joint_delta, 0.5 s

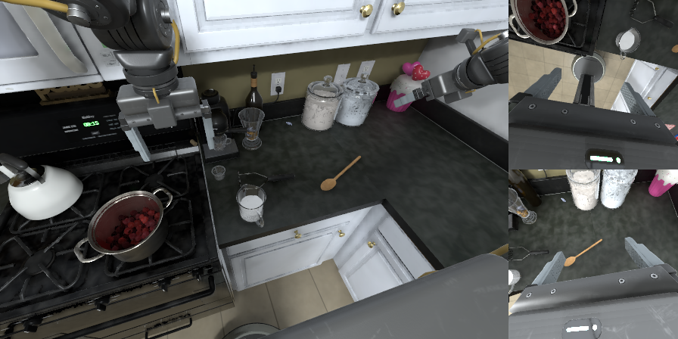R joints -9 100 24 105 -65 -7 105, 518 -612 1323, 66 -13 -74, 0 -99 17, 110. L joints 147 -1 -130 103 -37 47 -163, 456 31 1349, 0 0 -100, 0 -100 0, 110. Torso joints 925. Camera 126 -23 1620, 64 -19 -74, -28 -96 0

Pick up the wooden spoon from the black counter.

R657263485486503227282500 L499500499499499499499500
